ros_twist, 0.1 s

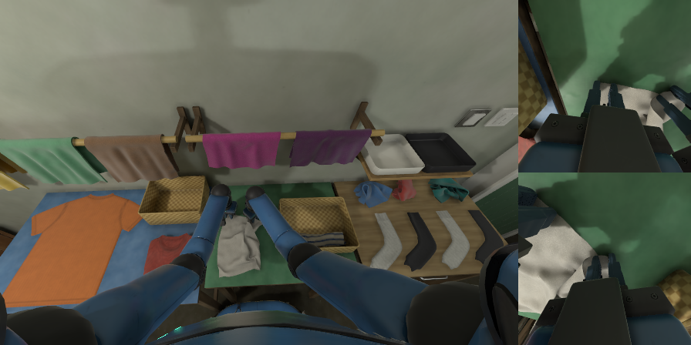R 531 0 795, 5 5 -100, 68 -74 0, 17. L 553 120 794, 7 -2 -100, -25 -97 0, 18. Base. Head -3 52. Camera 105 -4 1685, 62 -3 -78, -5 -100 0

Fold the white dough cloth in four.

right_twist: {linear: {x: 0.001, y: 0.001, z: 0.004}, angular: {x: 0.00, y: 0.00, z: 0.00}}
right_gripper: {position: 0.015}
left_twist: {linear: {x: 0.000, y: 0.002, z: -0.005}, angular: {x: 0.00, y: 0.00, z: 0.00}}
left_gripper: {position: 0.018}
cmd_vel: {linear: {x: 0.000, y: 0.000}, angular: {z: 0.00}}
head: {pan: 0.00, tilt: 0.00}
